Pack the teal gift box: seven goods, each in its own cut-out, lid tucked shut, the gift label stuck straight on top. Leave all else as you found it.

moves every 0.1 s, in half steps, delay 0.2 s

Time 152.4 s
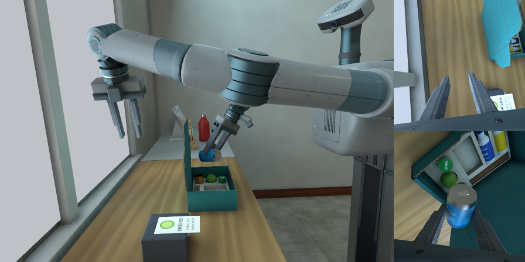C511 R509575494445583499443462428052e541494578 L449535423501593537600500498040e526497370

R514542418540444504500e454496376
R512546429540446504500
R510546447537450501500
R510544464532456499500
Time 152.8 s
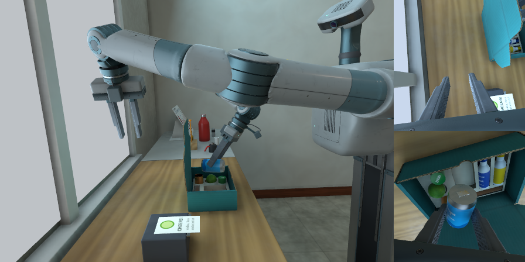C511 R511581480442582501470479407052e530493557 L449535422501593537600500498040e526497370

R507538480525466499500
R507528489516476498500
R505516496510486498500
hold
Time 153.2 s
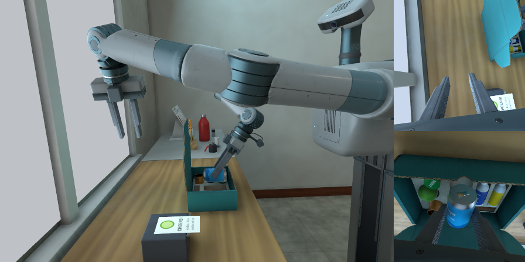C511 R512589474442581501493497400052e527494544 L449535422501593538600500498040e526497370

hold
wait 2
R503498501501500502500
hold
R501502502
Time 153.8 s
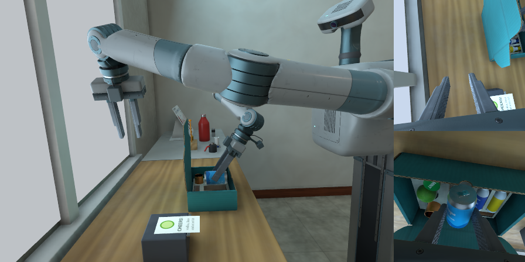C511 R512590473443582502497500400052e526494542 L449535422501593538600500498040e526497370

R499506503500500500500
R497510503
R500512504
R500512504
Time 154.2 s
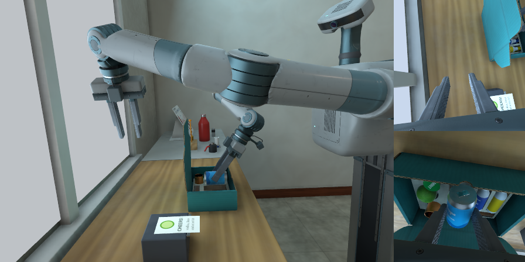C511 R512591473442582502497500400052e526495541 L449535422501593538600500498040e526497370

R500512504
R499512503
R501514502
R503514501
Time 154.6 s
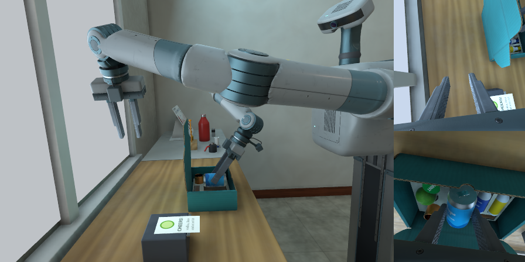C511 R511593474442582502497500400052e526496542 L449535422501593538600500498040e526497370

R503514501
R503512501
R503512501
R503512501
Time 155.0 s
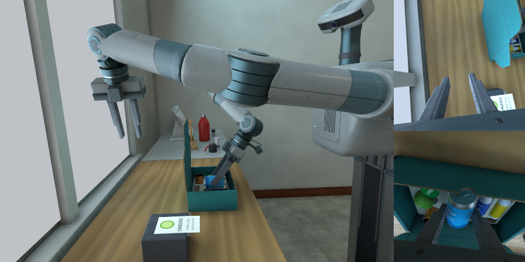C511 R511596474442582502497500400052e525499542 L449535422501593538600500498040e526497370

R503512501
R503512501
R503510501
R503506501500500500510
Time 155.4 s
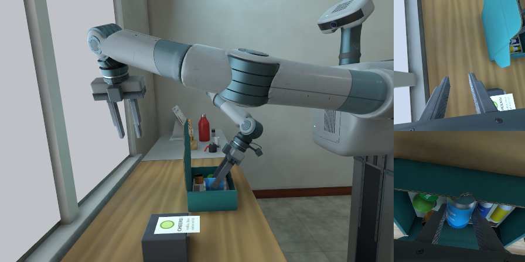C511 R511598474442582502497500400052e525501542 L449535422501593538600500498040e526497370

R501502502500500500503
R503500501500500500495
hold
hold
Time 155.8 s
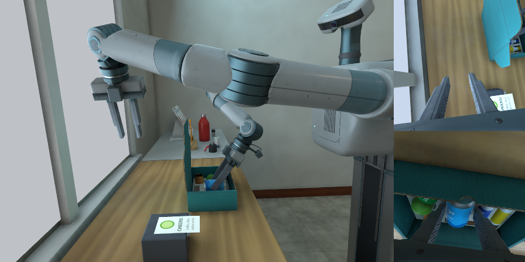C511 R511599474442582502497500400055e525502541 L449535422501593538600500498040e526497370

hold
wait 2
R500498500500500500497
R500498500500500500497
R504486500
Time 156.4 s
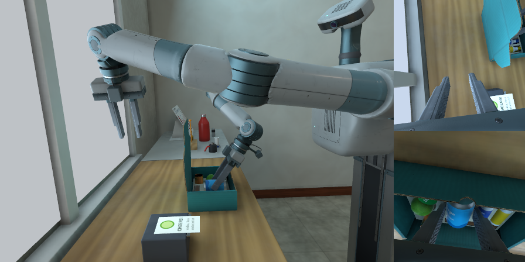C511 R511600474442582502497500400057e525502541 L449535422501593538600500498040e526497370

R511468500500500500495
R518442504499502498500e508452505
R524418506497504497495e515434516
R521404522489510493500e527426554
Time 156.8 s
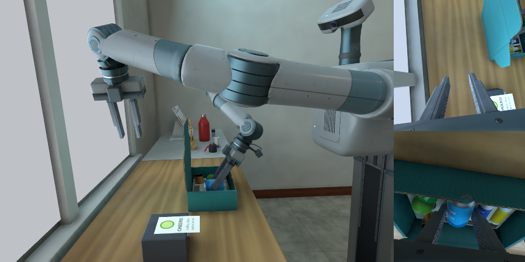C511 R511598474443582502497500400052e525501541 L449535422501593538600500498040e526498370

R511402545480522486500e542430602
R498402569471532481500e561438640
R489400583466538477500
R483400592465542475500
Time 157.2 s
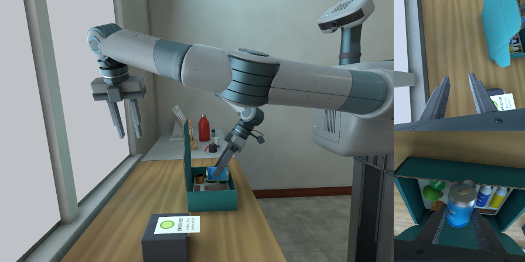C511 R514585477446584501492496400052e528490548 L449535422501593538600500498040e526497370

R479400593465544475500
R476402595467546474500
R471404594469546473500
R462408593468548471500e586492598
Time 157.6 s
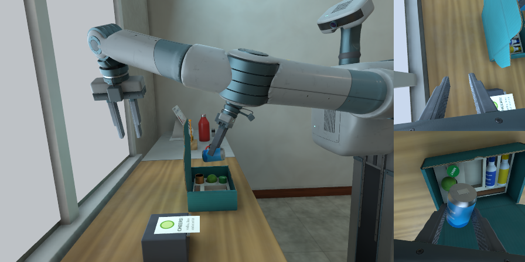C511 R511569491458591495468480407052e542482574 L449535423501593537600500498040e526497370

R453412592468548471500e574496577
R441416586470550471500
R429422578470552471500
R412430563472554470500
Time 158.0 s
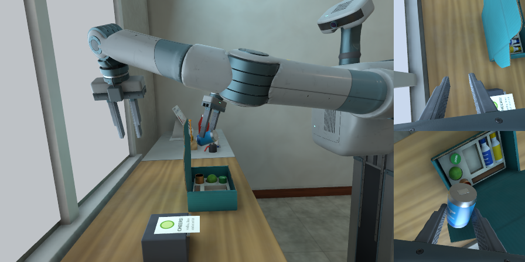C511 R505555506471595488442472424052e556480592 L449535423501593537600500498040e526498370

R397440545472554470500
R382450523474554471500
R375460504475552473500e434500431
R370468485479550474500
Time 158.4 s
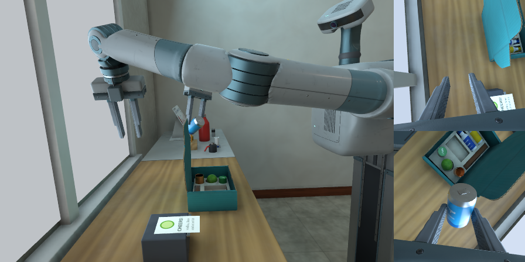C511 R492543517483596479418474449052e559481596 L449535423501593537600500498040e526497370

R370472472480546475500
R377478463484544474500
R384480458485540476500
R402486462490534478500e415532365
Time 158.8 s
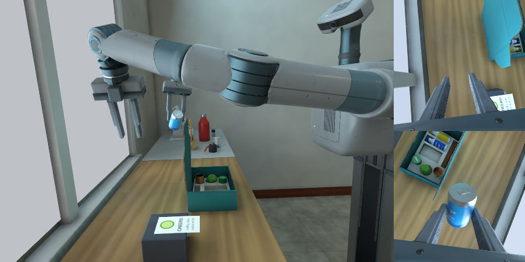C511 R471538516492595470404485477052e548481583 L449535423501593537600500498040e526497370

R424490469491528482500e428534377
R453494477495518487500
hold
hold
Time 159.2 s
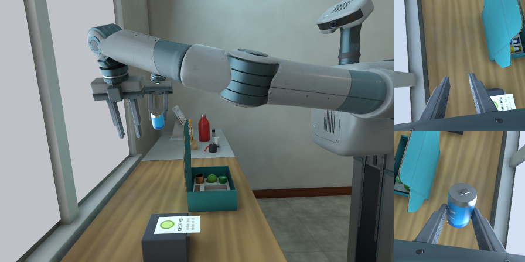C511 R453535510499593463400499499052e533485560 L449535423501593537600500498040e526497370

hold
R504498499
hold
B499500500
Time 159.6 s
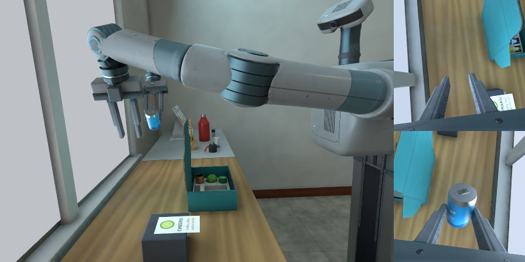C511 R451535509500593463400501502052e532486557 L449535423501593537600500498040e526497370

B491498500
B477495500
B462491501
B451489501
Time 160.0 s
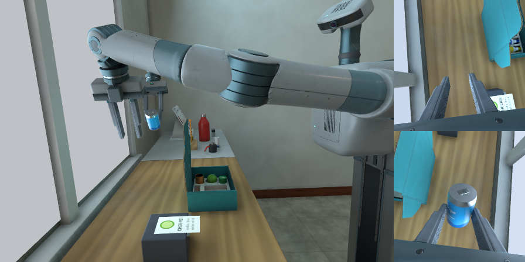C511 R451535509500593463400501502052e534486557 L449536423501593538600500498040e527497370

B445488500
B446488500
B452489501
B463491501
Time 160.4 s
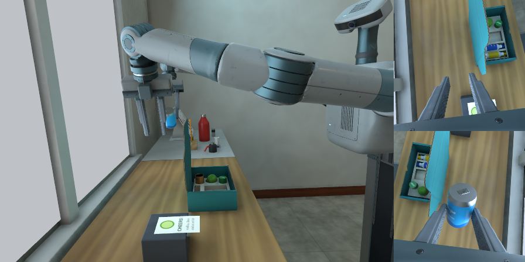C511 R472534513500593463400500502052e554485562 L471534427500593537600500498040e547497373

B477495500
B491498500
hold
hold
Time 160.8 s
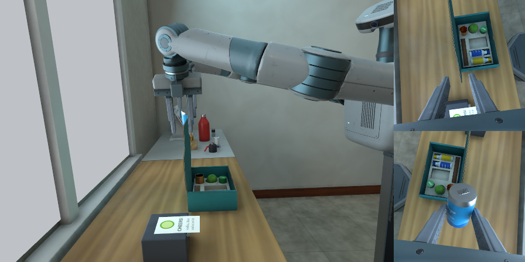C511 R489534516500593463400500502052e569486564 L488534430500593537600500498040e564498378

hold
hold
hold
hold
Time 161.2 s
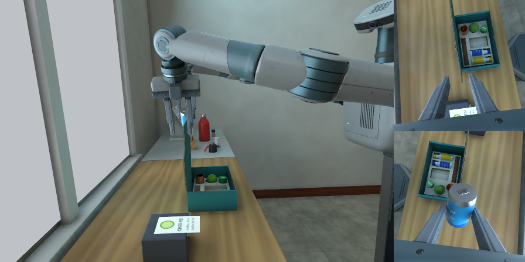C511 R488535516500593463400501501052e570486565 L486535430501593537600500499040e564497377

hold
hold
hold
hold
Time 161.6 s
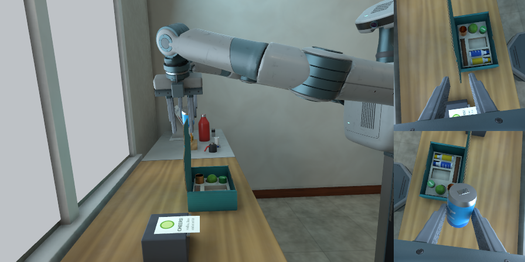C511 R489535516500593463400501501052e570486565 L487535430500593537600500498040e564497378

hold
hold
hold
R504502499 L504502500
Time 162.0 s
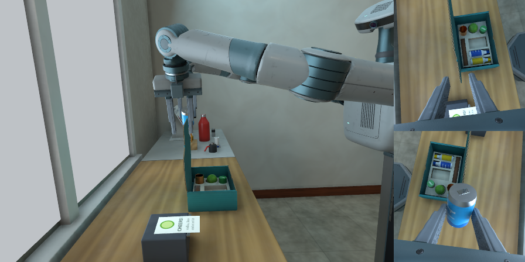C511 R488535516500593463400501501052e570486565 L487535430501593537600500498040e564497378

R504512499e493518488 L504512500e496514512
R504526500e493534488 L504526500e496530512
R504542500e493548488 L504542499e496544512
R504556500e494560489 L502558499e495556510
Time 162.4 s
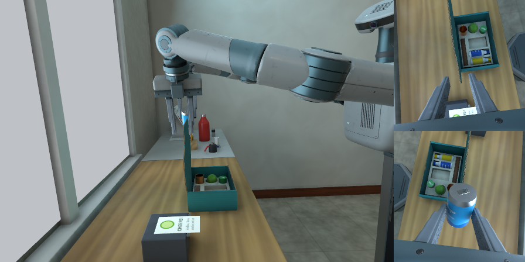C511 R488536516500593463400501501052e570486565 L487535430501593537600500498040e564498377

R504562500e494564489 L502564499e497562510
R504562500e494568489 L504564500e497564510
R504558499e493566488 L504558500e495562510
R504560499e493566488 L504556500e496558512
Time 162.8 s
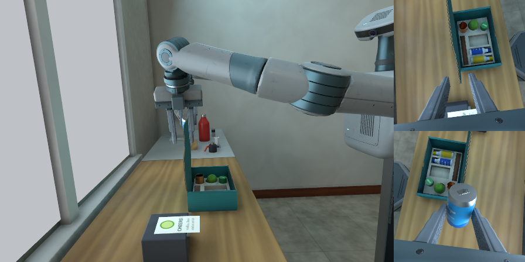C511 R488544516500593463400501501052e570494565 L487544430501593537600500498040e564506377

R503562497e493566488 L502554499e496556512
R501574497e491572488 L500558500e496558512
R500574496e491570488 L500556500e496558512
R501574497e494568489 L500554500e497556510
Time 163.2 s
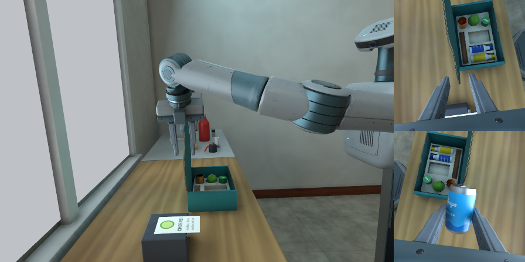C511 R489551517499593462400500502052e570503565 L488554430501593537600500498040e564516377

R503572497e494566489 L502554499e497556510
R503572497e494570489 L502554499e497558510
R503572497e494570489 L502554499e497558510
R503568497e493566488 L500548500e496554512
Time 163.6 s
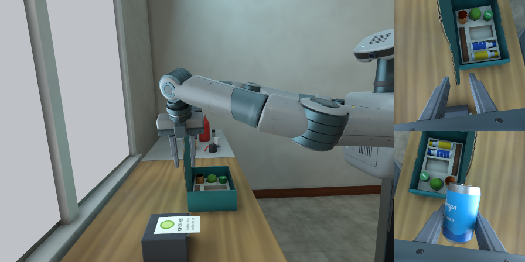C511 R489561516500592462400500502052e570512565 L488563430501593537600500498040e564525377

R503556497e493554486 L501536502e497540514
hold
L504506499
hold
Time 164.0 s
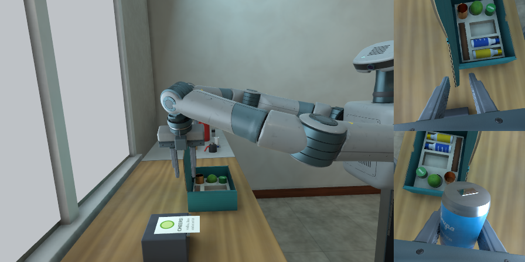C511 R488570517500592462400500502052e570522565 L487571430501593537600500498040e564534378

hold
hold
hold
hold
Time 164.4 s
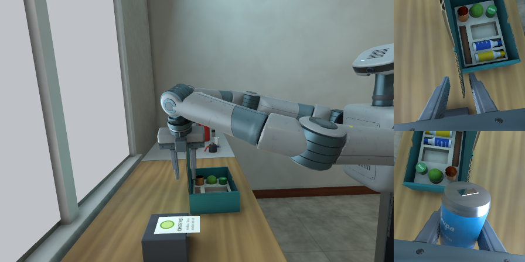C511 R489572516500593462400501501052e570523565 L487572430500593537600500498040e564534378

hold
hold
hold
hold
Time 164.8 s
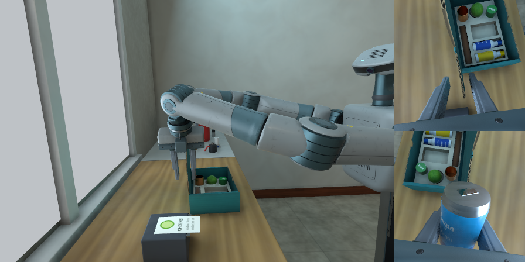C511 R489572516500593462400501501052e570523565 L487572430501593537600500498040e564534378

R502488516
R503478535
R505466554500506504500
R508466561497512510500
R518482553495522515500
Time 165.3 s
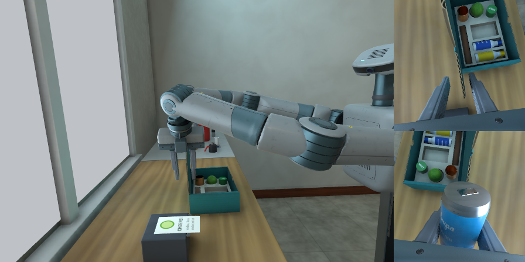C511 R488571518500593463400501501052e570523565 L487572430501593537600500498040e564534378

R527504537492528518500
R537522525488532519500
R548534520482536522500
R557542521478540526500
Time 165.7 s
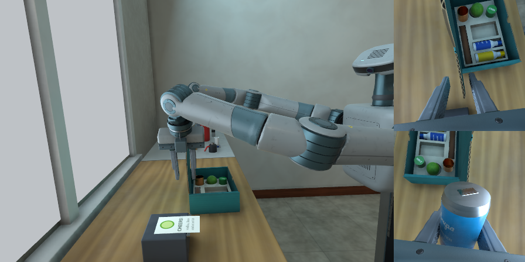C511 R490568527490592462401494511052e577521579 L487572430501593537600500498040e564534378

R567548524472544528500
R570552527469546531500
R572550526463548533500
R569548523459548533500
